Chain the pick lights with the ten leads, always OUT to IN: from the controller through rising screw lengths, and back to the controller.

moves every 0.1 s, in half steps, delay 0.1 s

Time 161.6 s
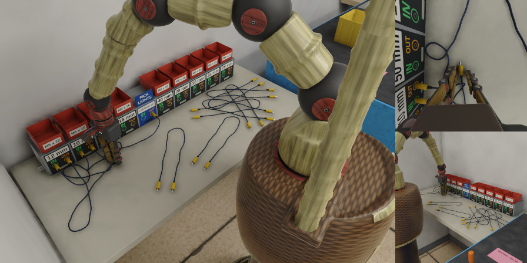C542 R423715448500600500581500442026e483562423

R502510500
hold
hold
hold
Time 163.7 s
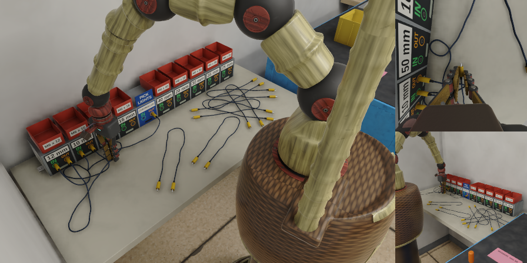C542 R423709448500600500587500450011e484557422

R539476552500424500500
R550494565500408500500
R554500573500400500500
R550500573502402498500
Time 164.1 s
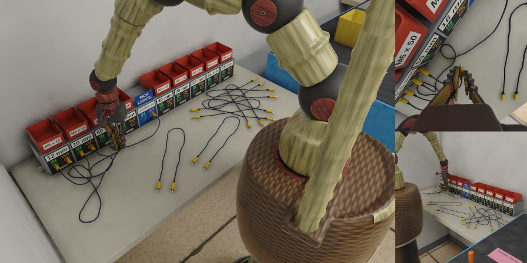C542 R430703457500600500600500499011e490552427

R540504568502412498500
R516512561502434500500
R493520552500454500500
R482522539500474500500
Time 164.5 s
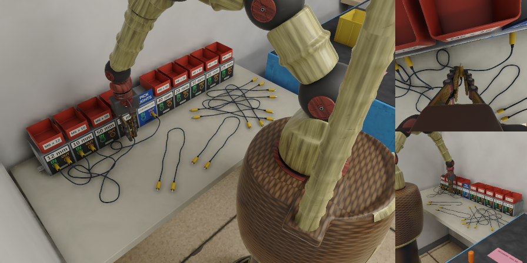C542 R437705472500600500583500556011e493554435

R485514523502488500500
R493504510502496502500
hold
hold
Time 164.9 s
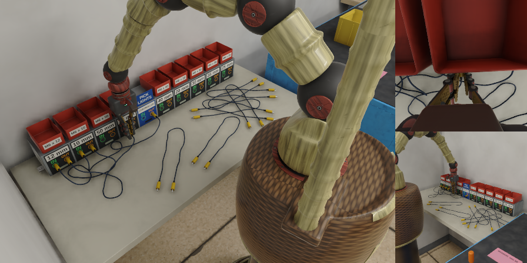C542 R434709478501600500575500566011e491559438

hold
hold
R495496510504498502500
R489494517506496506500
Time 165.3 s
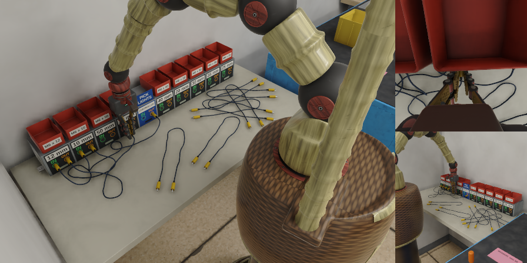C542 R434709477500600500575500566011e492559439

R489494515
R495496510
R493494512502500502500
R491492515504500504500
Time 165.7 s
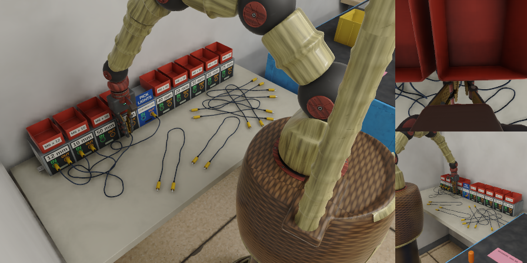C542 R431708480498600503574500567011e491560439

R491490515
hold
R496490506
R502494500500502502510
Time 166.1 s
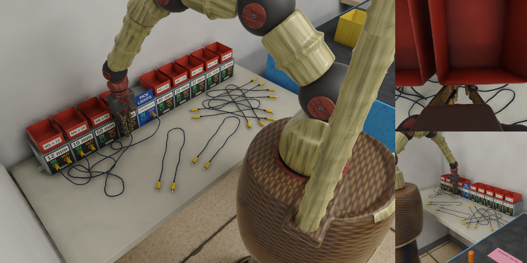C542 R431709481498600503574500568011e491561439

hold
R504494500500500500500
hold
hold
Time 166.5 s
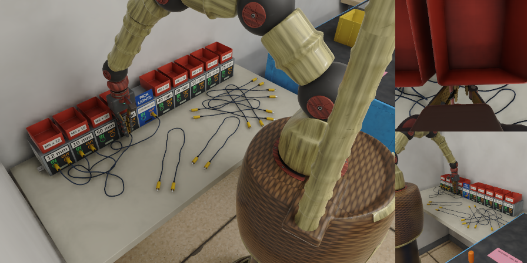C542 R431709481498600503574500567011e491560439

hold
hold
hold
R504498498
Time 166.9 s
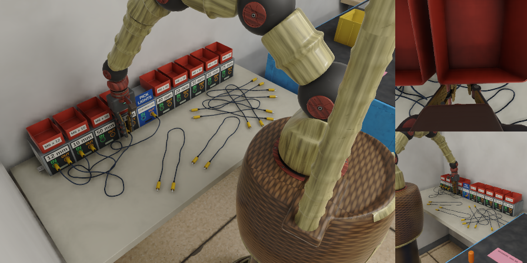C542 R431708481497600503574500567021e491560439

R513498485496502498500
R521498475494504494500
R513498477
R497496488
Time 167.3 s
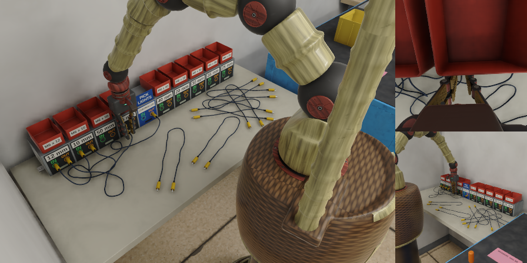C542 R433709478500600500575500566021e491559438

R484492505502500502500
R479488517502500506500
R477486523504500506500
R470482532504500508500
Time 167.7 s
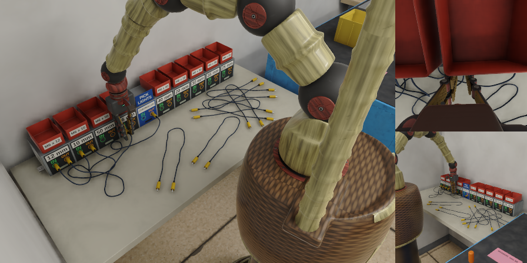C542 R431708477499600501575500566021e491560438

R471484526
R475484523
R493490514504498504500
R508496506502498500500
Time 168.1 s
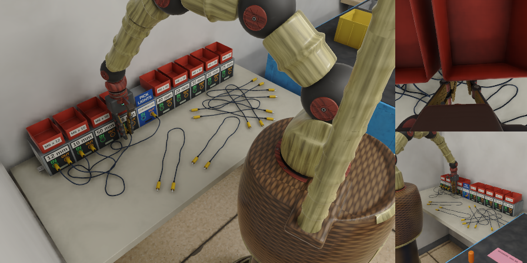C542 R431708478500600500576500565021e490562439

R512498503500498500500
hold
hold
hold
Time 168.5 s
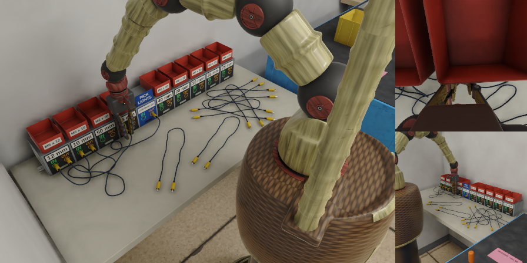C542 R432709479501600499576500566021e491561439

hold
hold
R504496498
hold
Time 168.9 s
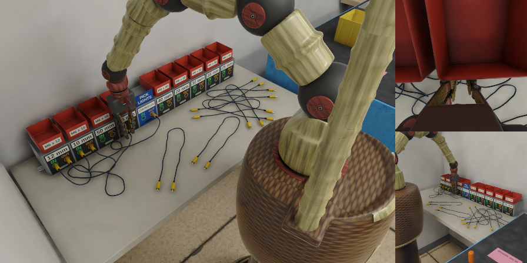C542 R432708479500600500575500566021e491561439

R504496498
hold
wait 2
R508476500500498500505
R514458501500496500500
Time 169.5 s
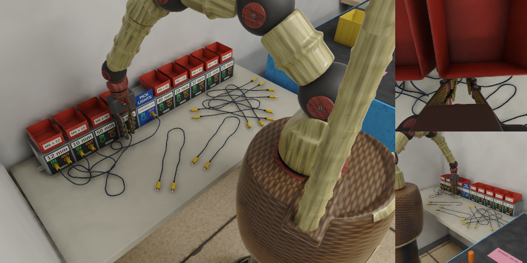C542 R432708478500600500575500566021e491560439

R535450512500488502500
R560464525500476500500
R587480541500464500500
R605494552500454500500
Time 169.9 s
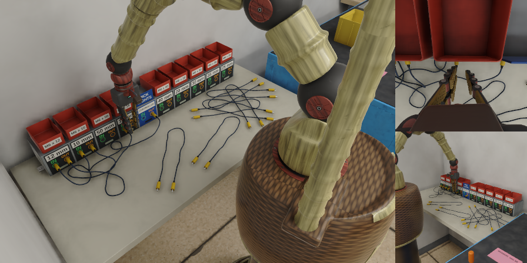C542 R439701480500600500569500572026e496552439

R617504557500450498500
R619504557500448498500
R619502557500448498500
R619504557500446500500
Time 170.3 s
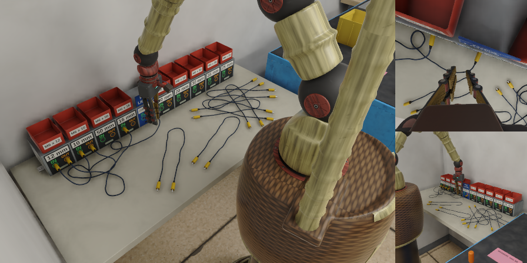C542 R461701492500600500541500591026e507548447

R619504557502446500500
R617504555502448498500
R611502552502450498500
R599500548502454498500
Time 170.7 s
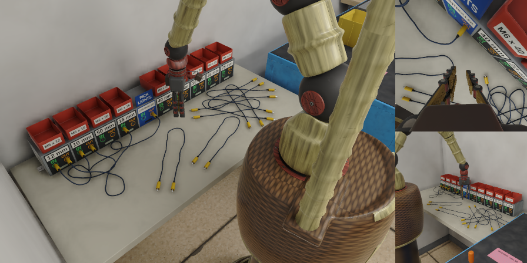C542 R486703503499600500504500600026e521546456

R578500536502466498500
R551500523502476498500
R525498509
hold
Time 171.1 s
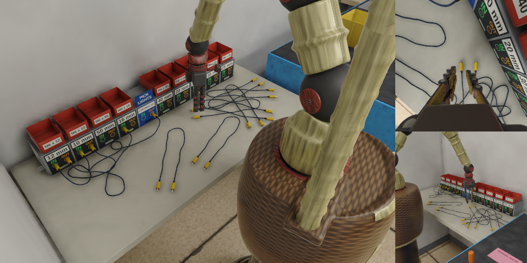C542 R502703512499600500478500598026e530546461

hold
hold
R502498498500500500500
hold
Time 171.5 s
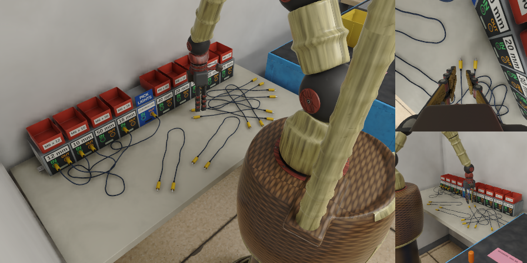C542 R503703512500600500477500597026e531546461

R502506498
R500520496500502500500
R500540496500504500500
R500554496500504500500
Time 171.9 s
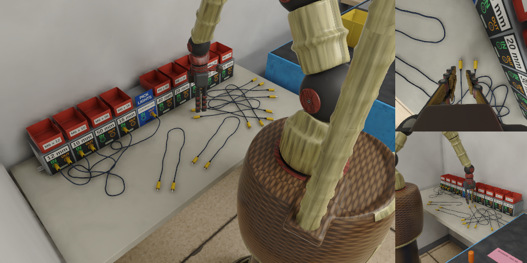C542 R503705512500600500477500597026e530548462

R502552498500502500474
R502536496
R502516498
R502504496
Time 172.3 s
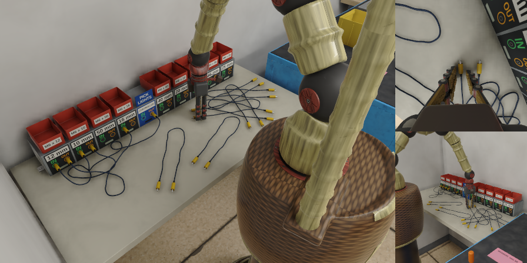C542 R503716512500600499479501598026e529556466

hold
hold
hold
hold
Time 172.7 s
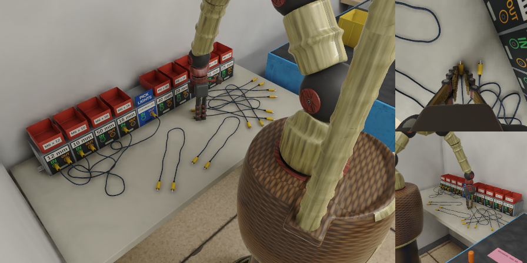C542 R503717512500600500479501598012e528556466

hold
hold
R500476498502506500500
R498454496502510500500
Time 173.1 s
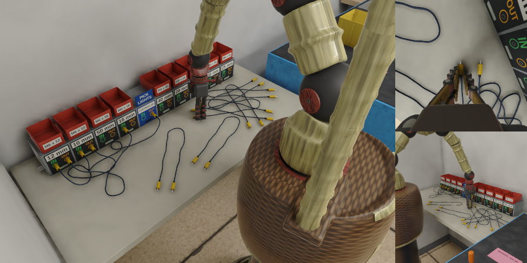C542 R503717512500600499479501598011e528556466

R492434492500516500500
R481430483498522500500
R456446470500532500500
R429470456500538500500
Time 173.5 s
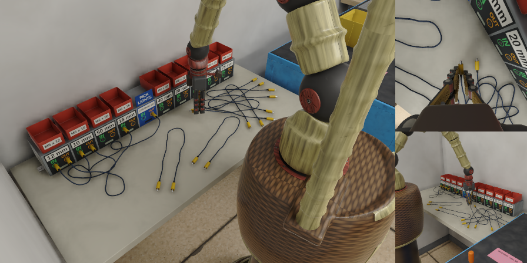C542 R501706511500600500490500599010e529548462

R408492441498544500500
R396496436498546500500
R394500432500548500500
R396498432500550502500
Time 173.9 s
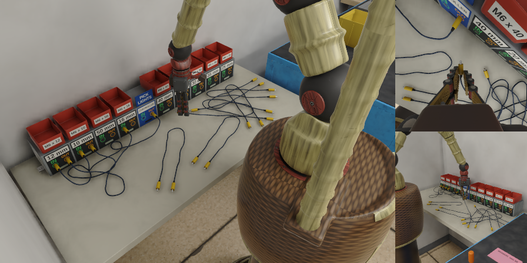C542 R484703501501600500520500598011e519546454

R396498432500550504500
R396496434500550504500
R400500440498546502500
R407504453498542502500
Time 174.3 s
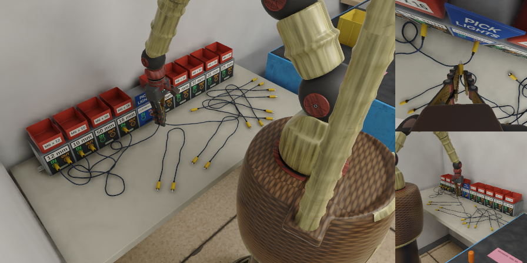C542 R462703487501600501553499585011e507548445

R423514482498534502500
R440520509500526502500
R463520520500516502500
R481512521500508502500
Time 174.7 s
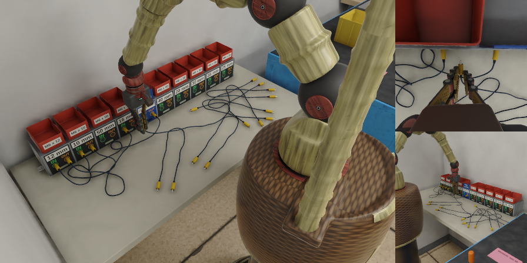C542 R445706482501600500572499569011e497555442

R495504512500504502500
hold
hold
hold
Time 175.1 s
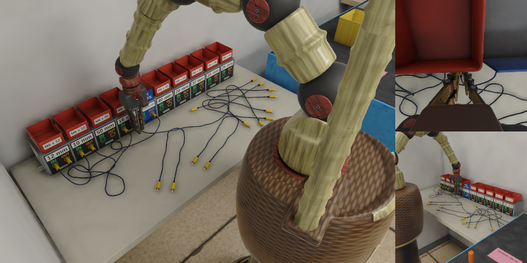C542 R442709485500600500575500566011e496558443

hold
hold
hold
R500496502
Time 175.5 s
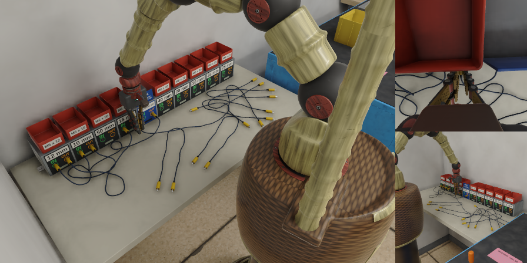C542 R442709485500600500575500566011e496558443

hold
hold
hold
R500498502498498498500
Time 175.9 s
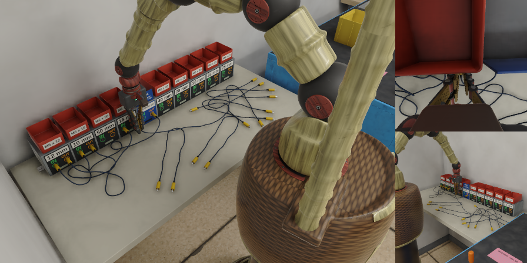C542 R442709485500600500575500566011e496558443

R498498506
R494498508498498498500
R493494510
R493494510
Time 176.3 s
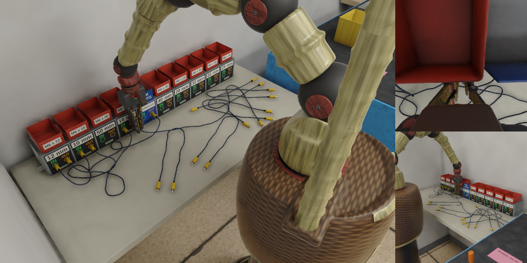C542 R441709486502600499574500567011e495560444

R493492510502500502500
R489492515504500504500
R487492517
R487490517
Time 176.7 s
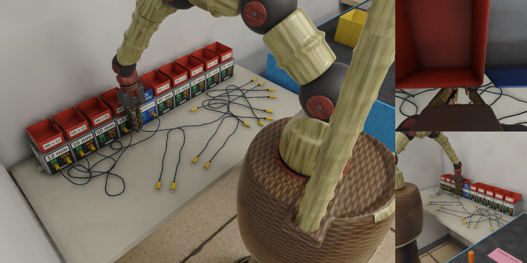C542 R440709487502600499574499567011e495561445

R485490519
R485488517504500506500
R485488519
hold
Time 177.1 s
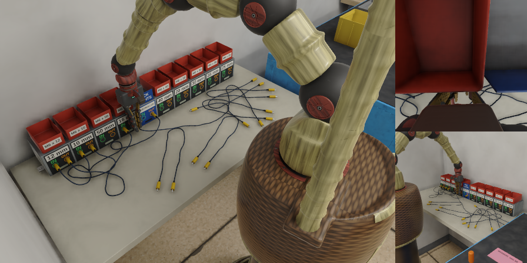C542 R439709488502600499574500568011e494562445

hold
R492492508502500504515
R500496502500500502500
R502498500
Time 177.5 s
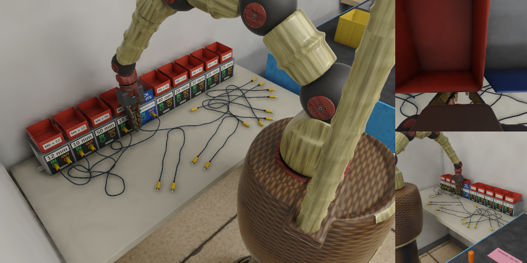C542 R439709488502600498574500568011e494562445

hold
hold
R504496498
hold
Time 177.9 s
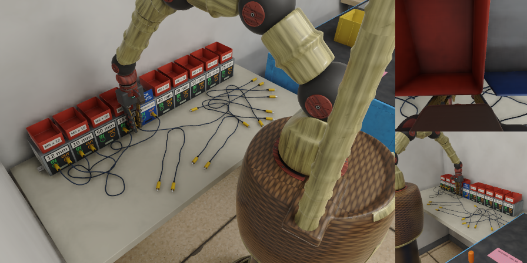C542 R439709488501600498574500568024e495562445

hold
hold
hold
hold
